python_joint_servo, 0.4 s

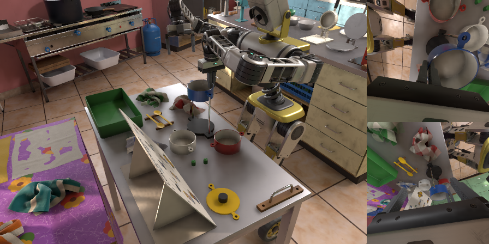R joints 85 80 -49 117 121 -101 -29, 332 -283 309, 11 41 -91, -97 26 0, 110. L joints 103 6 -83 106 105 -95 9, 305 -51 217, -1 0 -100, 100 -3 -1, 5. Torso joints 427. Base. Camera 904 879 757, -36 -75 -56, -89 46 -4
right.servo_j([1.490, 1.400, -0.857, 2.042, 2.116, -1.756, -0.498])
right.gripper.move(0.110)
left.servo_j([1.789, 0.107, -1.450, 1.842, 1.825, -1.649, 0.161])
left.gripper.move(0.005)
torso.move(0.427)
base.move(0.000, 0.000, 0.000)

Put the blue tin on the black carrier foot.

left.servo_j([1.773, 0.108, -1.467, 1.854, 1.803, -1.635, 0.168])
left.gripper.move(0.000)
